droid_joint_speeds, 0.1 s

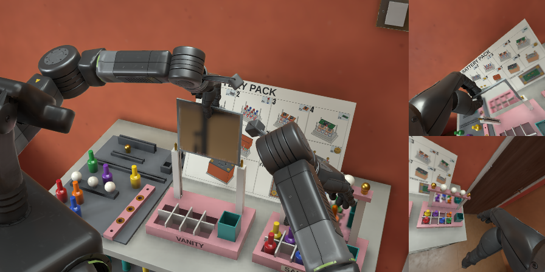R joints 105 63 -73 117 -107 98 -116, 459 -292 343, -1 0 -100, 96 -26 0, 96, tips 15 -12 123, 21 106 124, 4 106 125, -13 107 122, -28 104 102. L joints 108 18 -84 86 59 -103 83, 571 77 345, 7 8 -99, -91 -40 -10, 0, tips 15 -38 124, 24 -51 125, 6 -53 125, -10 -43 56, -22 -42 51. Torso joints 266. Camera -201 -626 1039, 59 55 -59, 68 -73 -1

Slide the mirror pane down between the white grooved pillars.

[0.00, 0.00, 0.00, 0.00, 0.00, 0.00, 0.00, 0.00, 0.000, 0.000, 0.000, 0.000, 0.000, 0.000, 0.000, 0.000, 0.000, 0.000, 0.000, 0.000, 0.000, 0.000, 0.000, 0.00, 0.00, 0.00, 0.00, 0.00, 0.00, 0.00, 1.00, 0.000, 0.000, 0.000, 0.000, 0.000, 0.000, 0.000, 0.000, 0.000, 0.000, 0.000, 0.000, 0.000, 0.000, 0.000, 0.000]
